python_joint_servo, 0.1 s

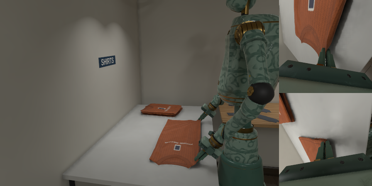R joints -6 48 -62 86 -35 -39 29, 253 -330 28, 64 0 -77, -77 -1 -64, 4. L joints -6 46 -62 86 -33 -41 28, 255 308 28, 64 -1 -77, -77 -1 -64, 4. Torso joints 569. Base. Camera 227 1394 623, 28 -94 -21, -96 -28 -5
right.servo_j([-0.106, 0.844, -1.077, 1.494, -0.607, -0.689, 0.514])
right.gripper.move(0.004)
left.servo_j([-0.097, 0.809, -1.083, 1.505, -0.572, -0.716, 0.486])
left.gripper.move(0.004)
torso.move(0.569)
base.move(0.000, 0.000, 0.000)

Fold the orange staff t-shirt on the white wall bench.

right.servo_j([-0.109, 0.843, -1.077, 1.501, -0.603, -0.698, 0.511])
right.gripper.move(0.001)
left.servo_j([-0.104, 0.806, -1.081, 1.507, -0.585, -0.721, 0.491])
left.gripper.move(0.001)
base.move(0.000, 0.000, -0.001)
